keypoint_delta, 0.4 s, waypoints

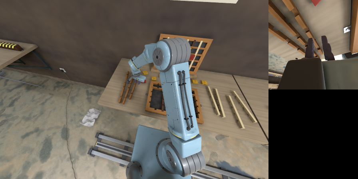R 18 583 503, 6 100 3, 86 -3 -51, 21. Base. Camera 656, 0 81 59, 100 0 0

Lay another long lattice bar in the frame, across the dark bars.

R407516517481498481491501509 B500500500
